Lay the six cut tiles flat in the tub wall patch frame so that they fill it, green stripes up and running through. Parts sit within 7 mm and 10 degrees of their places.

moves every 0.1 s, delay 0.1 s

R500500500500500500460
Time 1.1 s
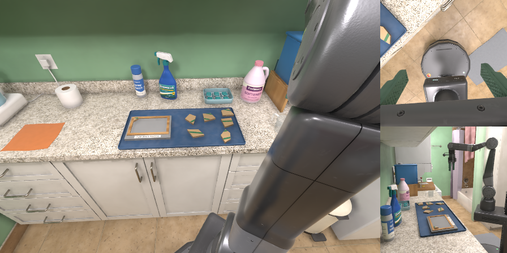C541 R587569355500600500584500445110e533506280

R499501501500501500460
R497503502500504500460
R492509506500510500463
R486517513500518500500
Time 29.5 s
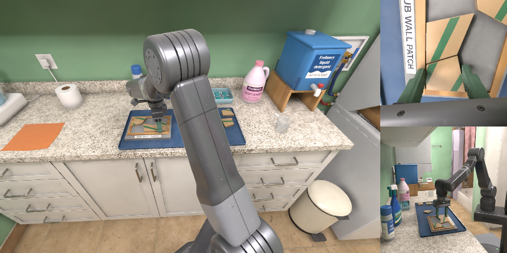C542 R465639406500600500480500598062e495530333

hold
R501495499500501500500
R503490501500502500508
R511487506500507500500
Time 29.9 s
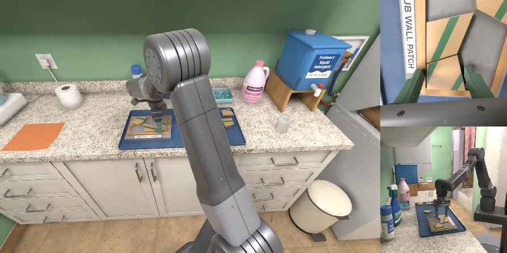C542 R466636406500600500482500598061e495529333

R520488511500513500500
R530492517500520500500
R538497522500526500500
R543499525500528500500
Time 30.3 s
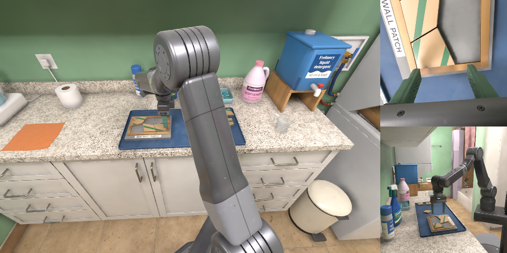C542 R480633415500600500516500599069e501529336

R543499525500529500500
R542499524500528500500
R539500523501526499500
R531504518501521499500
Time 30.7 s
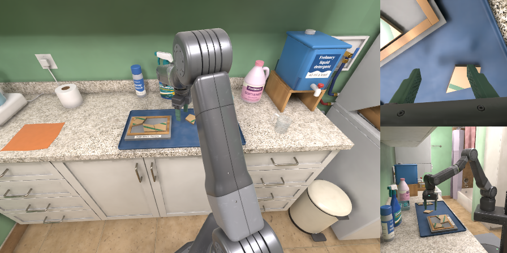C542 R497634425500600500554500584069e508532343

R521506512500514500500
R511507505500507500500
R504506501
R501503499
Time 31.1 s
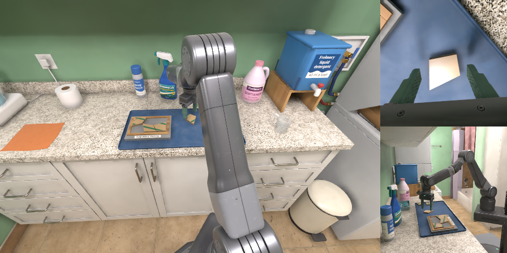C542 R501637428500600500562500578069e510534347

hold
hold
hold
R500504498
R501508498500501500500
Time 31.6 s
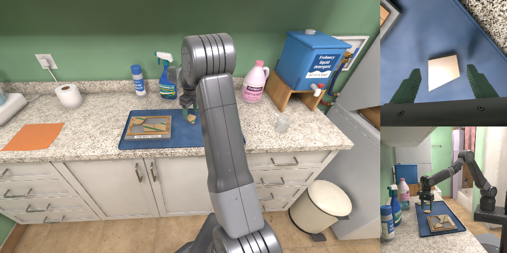C542 R502637428500600500562500579069e510534347

R501509499
R500507499
R500504498
R500502498501500500460
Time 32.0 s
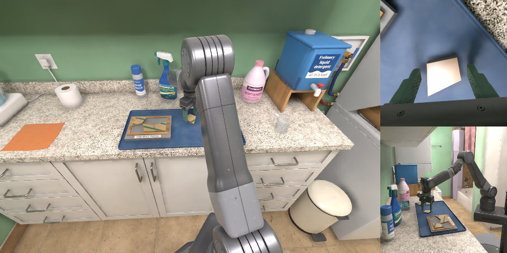C542 R502641428500600500562500578069e510536348

R501500499501500500460
R500499499500500500460
hold
R500499499500500500460
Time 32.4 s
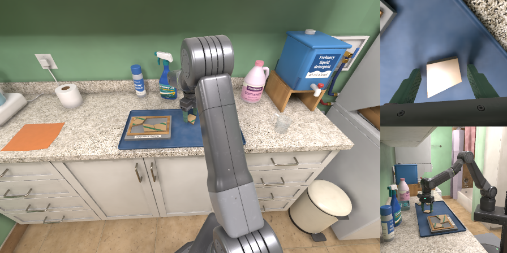C542 R502641428500600500562500578051e510536348

R501499499500500500490
R501498499500500500490
R500493498500500500490
R498487498500501500500
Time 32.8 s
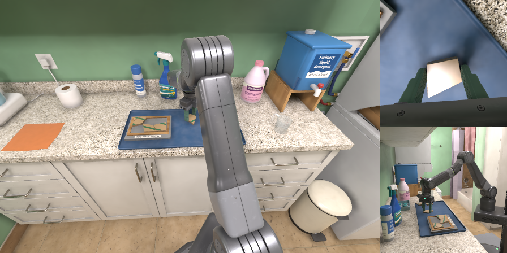C542 R501640428500600500563500578051e510535348

R491482497500507500500
R482479495500514500500
R471482493501522500500
R463489491500528500500
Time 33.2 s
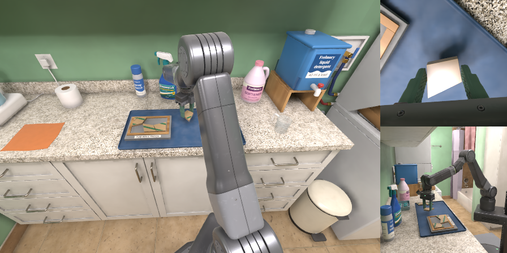C542 R492632426500600500581499559051e507533344

R459495491500531500500
R458498491500533501500
R459499490500533501500
R462500490500531500500
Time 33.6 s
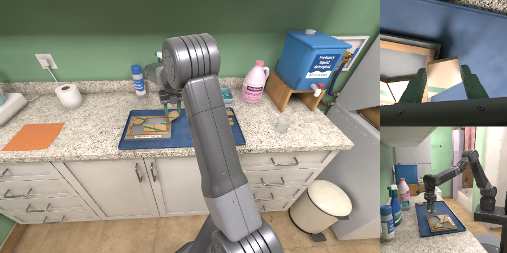C542 R475632423500600500598500519051e499534342

R470501493500524500500
R480502495500516501500
R490504497500509501500
R497504498
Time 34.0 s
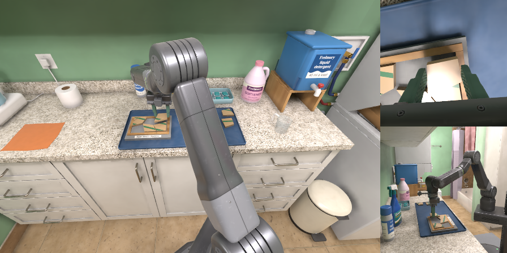C542 R466633421500600500600500492051e494536341

R500502499
hold
hold
R501502500501501500500
R501505500
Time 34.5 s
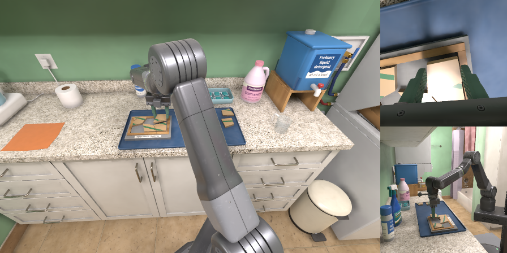C542 R466635421500600500600500491051e494536341

R500506499
R500506499
R501505499
R501504499
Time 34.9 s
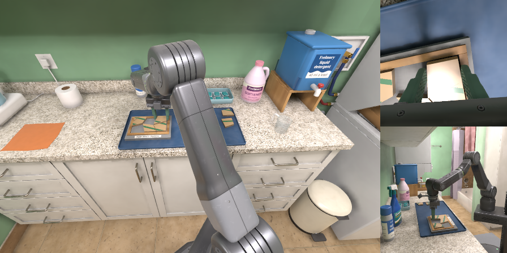C542 R466638421500600500600500491051e494537342

R501502499
R500501499500500500510
R500501499500500500507
hold
hold
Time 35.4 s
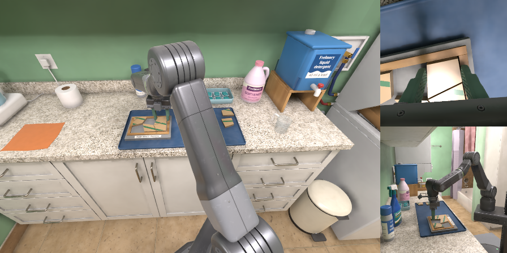C542 R465638421500600500600500491056e493537343

R501499499
R502494499
R504490499500501500513
R512487499500505500500
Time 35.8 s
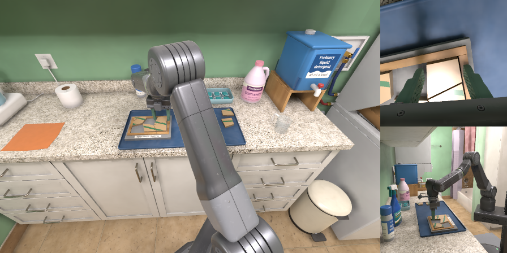C542 R466637421500600500600500491058e494537342

R522487499500509500500
R535491499500513500500
R543497499500517500500
R548499499500519500500
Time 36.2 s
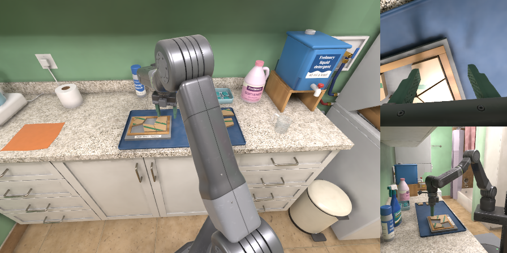C542 R478633421500600500597500475071e501532341

R549499498500520500500
R549499498500520500500
R549500499500519500500
R549499499500519500500
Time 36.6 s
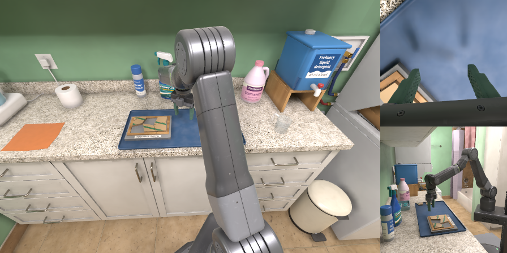C542 R502633420500600500583500444071e511529340

R549499498500519499500
R549499498500520499500
R548499499501520500500
R549499498501519500500
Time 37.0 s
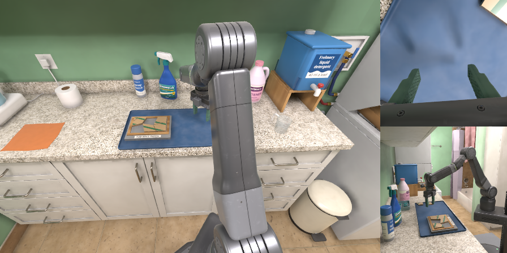C542 R521633420500600500565500424071e521527340

R549499498500519500500
R547499498500519500500
R544500498500518499500
R535503498500514499500
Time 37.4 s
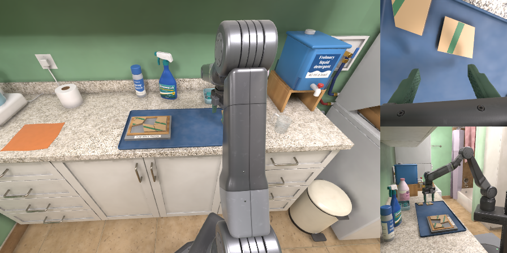C542 R544633420500600500537500407071e530527341

R523506499500509500500
R512507499500505500500
R505506499
hold
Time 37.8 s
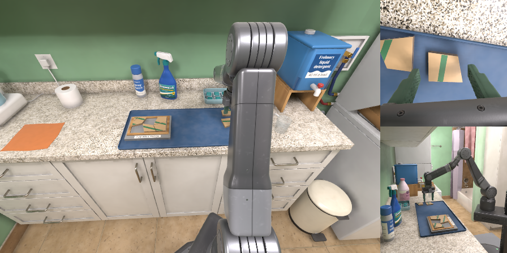C542 R551636420500600500528500404071e533528343

hold
hold
R499504498
R499509498
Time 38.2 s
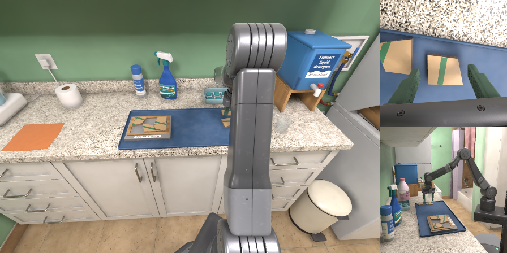C542 R550638420500600500529500404071e533529343

R500509499
R500506499
R500503499
R500501499500500500460
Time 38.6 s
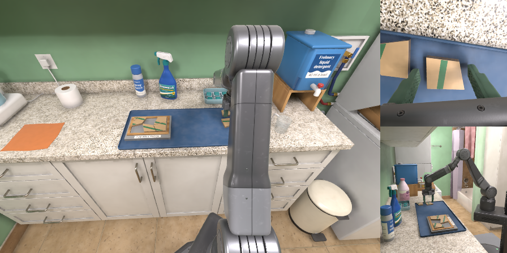C542 R550641420500600500529500404071e533530345

R500500499500500500460
R500499498500500500460
hold
R501499499500500500460
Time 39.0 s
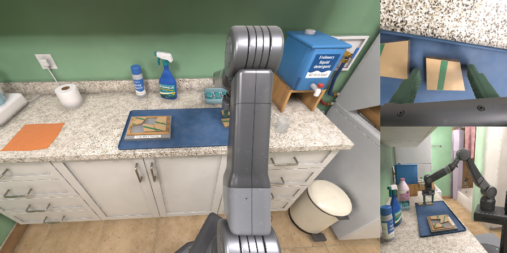C542 R550641420500600500529500404054e533530345

R501499499500500500490
R500498499501500500490
R499493499501499500490
R498487498500498500500
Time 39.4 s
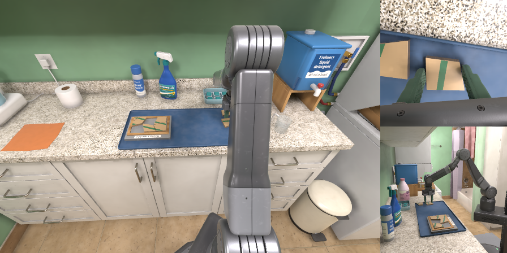C542 R550639420500600500530500405054e533529344

R491482498500492500500
R481479499500485500500
R469482498499476500500
R460488498499469500500
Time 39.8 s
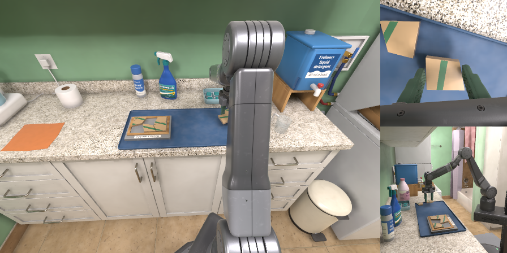C542 R539632419500600500556499417054e529527340

R456495498499466500500
R454498498499464501500
R454499498499463501500
R454499498499464501500
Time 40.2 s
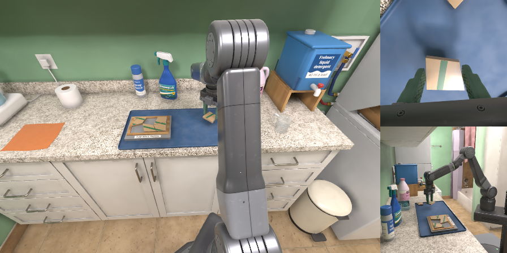C542 R519631419501600498591499459054e520527339

R454499498499464501500
R454499498500464501500
R455499497500464502500
R455499497499464502500
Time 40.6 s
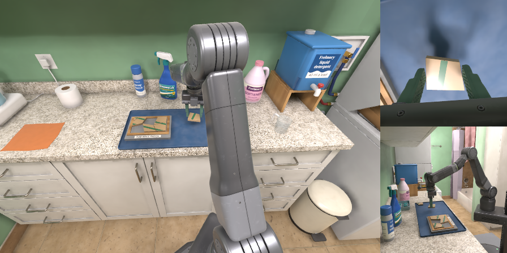C542 R499631419500600497599500513054e511528339

R454499498499464501500
R454499499499463501500
R454499498499463502500
R454499498500464502500
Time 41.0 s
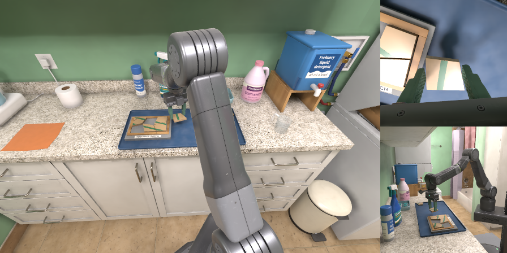C542 R481631418500600496581502559054e502532340

R455499498500464502500
R455499498500464502500
R456499498499465502500
R459499498499467502500
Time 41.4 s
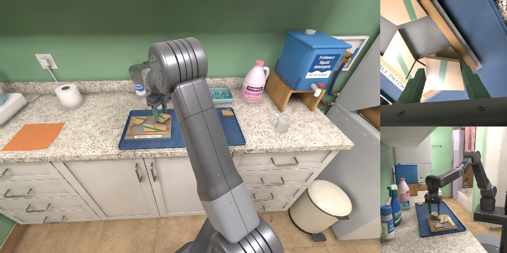C542 R458631418500600495532505595054e492537341

R468501499500474502500
R478503499500482502500
R489504499500491501500
R497504499500497500500
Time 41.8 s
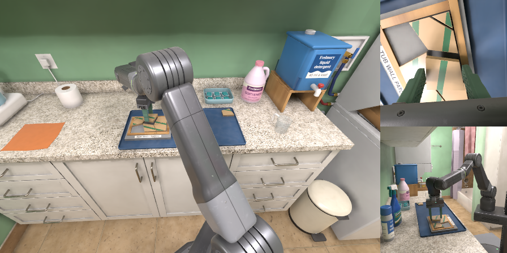C542 R450633418500600495509505599054e486541342

R500502499
hold
hold
hold
R502501500
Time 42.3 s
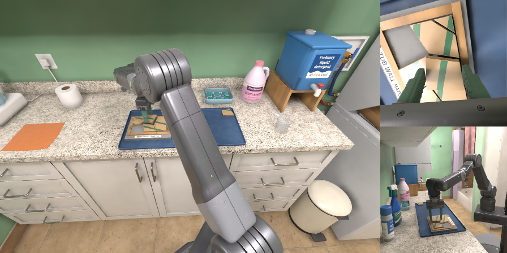C542 R450634418500600495509505599054e486541342

R503504500
R502506500
R501505499
R500504499
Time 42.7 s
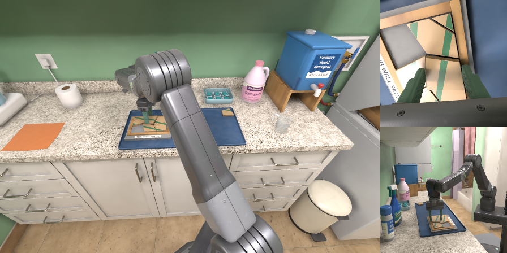C542 R450636418500600494509506599054e486542343

R500503499
R501502499
R501501499500500501510
R501500499500500501507
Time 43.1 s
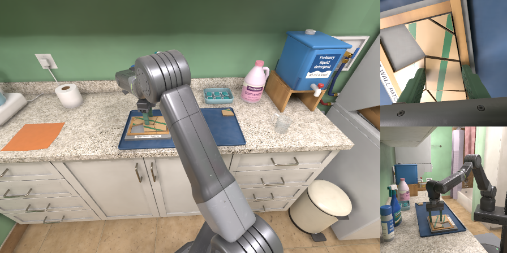C542 R450637418499600495509506599054e486542343

hold
hold
hold
R502495500
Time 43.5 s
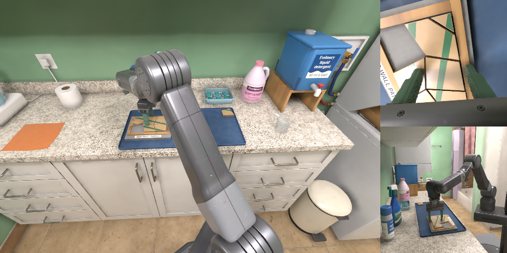C542 R450638418499600494509506599061e486542343

R506491501500499500497
R517489502501498500500
R528490505501498500500
R539493507501497500500
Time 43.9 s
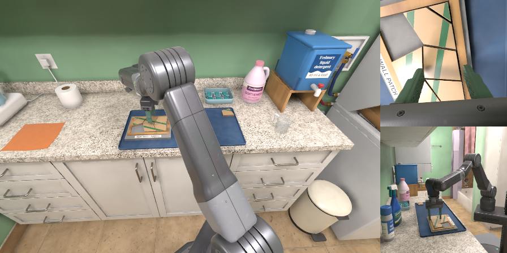C542 R457634420499600495507505600058e490539343

R546498509501496500500
R549499510501496500500
R549499510500496500500
R549499509500495500500
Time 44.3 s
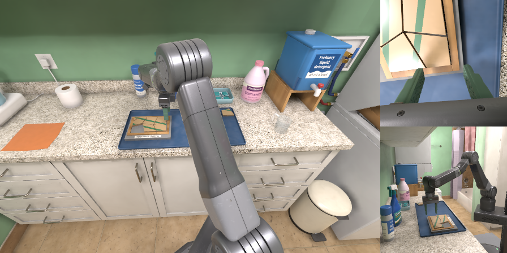C542 R481633425499600496499504600058e500536345

R549499509501495500500
R549499509502496499500
R549499509501496499500
R549499509501496500500
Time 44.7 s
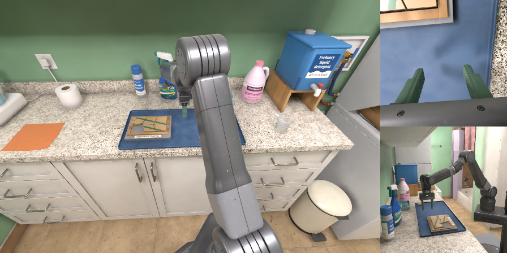C542 R499633429500600497493503600058e510534347

R549499509501496500500
R549499509501496500500
R549499510501496499500
R549499510501495499500
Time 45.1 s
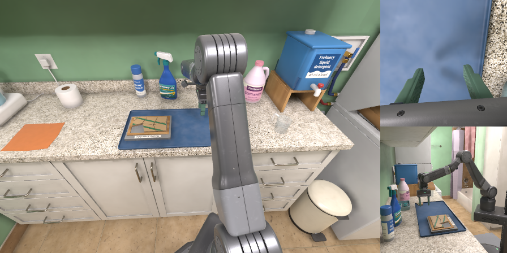C542 R521633433500600498487501599058e520535350

R548499509501495500500
R547499508501496500500
R544499508501497500500
R534503506501497499500
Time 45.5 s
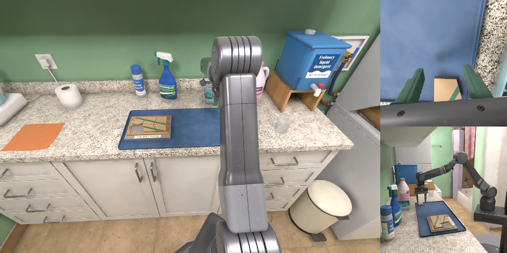C542 R542633437499600499481500598058e529537353

R524506504
R512507501
R504506500
R501504499500499500500
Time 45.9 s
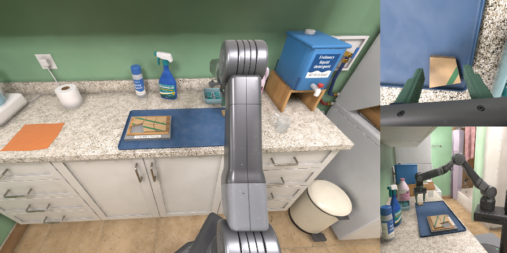C542 R548637439500600500479500598058e532540356

hold
hold
hold
R500503498
R500507498
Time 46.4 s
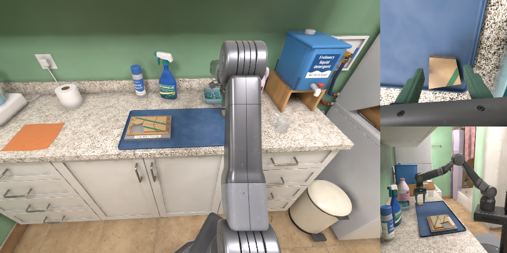C542 R548637439500600500478500598058e532540356

R500508499
R500506499
R500504498
hold
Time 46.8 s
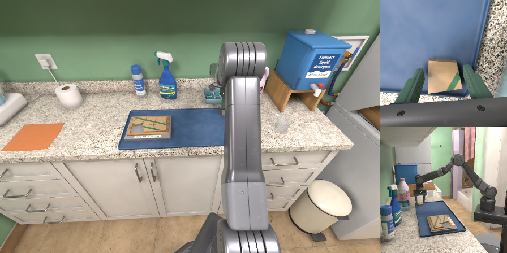C542 R548641439500600500478500598058e532541357

R500499499
R500499499501501500460
R500499499501501500460
R500498499500500500460
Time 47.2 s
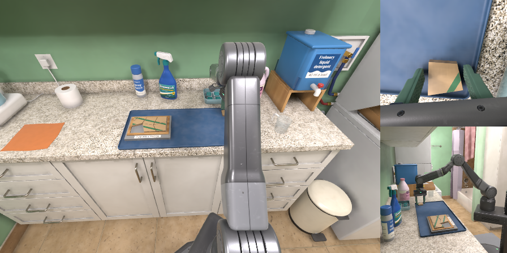C542 R548641439500600500479500598058e532541357

hold
hold
R500499499500500500490
R500499499500500500490
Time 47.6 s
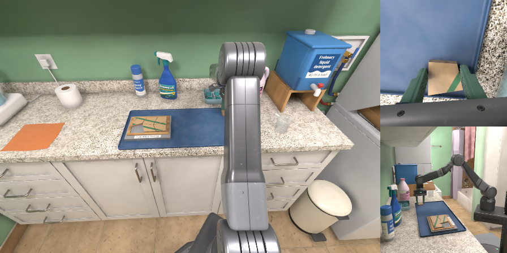C542 R548641439500600500479500598048e532541357

R500494499501500500490
R498487498
R489480495
R479478491
R466482487
